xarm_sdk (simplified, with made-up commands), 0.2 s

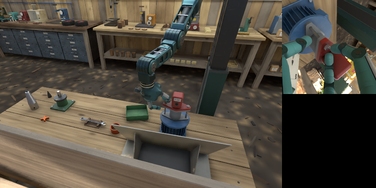R 144 431 214, -47 -51 -72, -49 -53 69, 32, tips 0 -47 153, 11 6 151, -12 7 152. Base. Camera 50 1076 692, 27 -78 -56, -95 -32 -1
arm.set_servo_cartesian([143.8, 430.5, 213.8, 136.0, 0.0, -42.9])
arm.set_gripper_position(184)
arm.move_thumb(0.0, -46.7, 152.7)
arm.move_index(10.8, 6.3, 151.4)
arm.move_middle(-11.8, 6.8, 152.2)
base.move(0.0, 0.0, 0.0)

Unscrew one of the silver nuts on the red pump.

arm.set_servo_cartesian([143.5, 430.1, 213.6, 136.0, 0.0, -49.9])
arm.set_gripper_position(190)
arm.move_thumb(0.0, -46.6, 152.7)
arm.move_index(11.9, 6.9, 152.0)
arm.move_middle(-12.0, 6.9, 151.6)
base.move(0.2, 0.0, 0.0)
